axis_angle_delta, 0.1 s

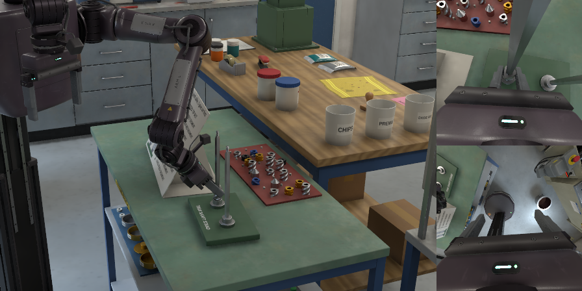R 396 -201 468, 0 0 -100, 0 -100 0, 110. L 458 301 72, 39 55 -74, 82 -57 0, 26. Base. Camera 1398 -1026 924, -53 75 -40, 82 58 0

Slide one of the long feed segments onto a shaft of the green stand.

right position: 0.0 0.0 0.0
left position: 0.0 0.0 -0.3; gripper: 1.6
base: 0.0 0.0 0.0
